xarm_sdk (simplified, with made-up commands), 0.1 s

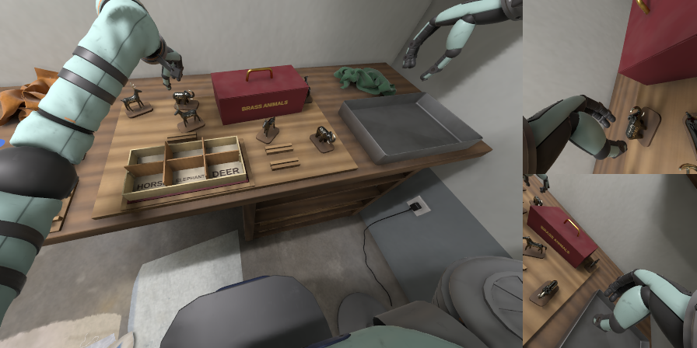R 470 -410 247, 0 0 -100, 100 0 0, 32, tips 13 17 104, 18 62 105, 4 62 105. L 737 89 109, 21 25 -95, -88 46 -7, 33, tips 12 -16 104, 18 -62 106, 3 -62 105. Base. Camera 200 -22 398, 52 -18 -84, -24 -97 6
right.set_servo_cartesian([469.6, -410.1, 246.6, -179.9, -0.1, 90.0])
right.set_gripper_position(337)
right.move_thumb(12.7, 17.0, 104.2)
right.move_index(17.7, 61.6, 105.0)
right.move_middle(3.5, 61.6, 104.8)
left.set_servo_cartesian([736.7, 88.6, 109.1, -175.7, 18.6, -116.3])
left.set_gripper_position(353)
left.move_thumb(12.4, -16.4, 104.3)
left.move_index(17.9, -62.5, 105.6)
left.move_middle(3.2, -62.3, 105.0)
base.move(0.0, 0.0, 0.0)

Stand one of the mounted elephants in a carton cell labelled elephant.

right.set_servo_cartesian([469.5, -409.9, 246.6, -179.8, -0.1, 90.0])
right.set_gripper_position(340)
right.move_thumb(12.8, 16.8, 104.2)
right.move_index(17.7, 61.9, 105.1)
right.move_middle(3.5, 61.7, 104.8)
left.set_servo_cartesian([754.8, 85.4, 99.9, -175.7, 21.2, -109.3])
left.set_gripper_position(355)
left.move_thumb(12.5, -16.2, 104.3)
left.move_middle(3.3, -62.4, 105.0)
base.move(-0.1, 0.1, 0.0)
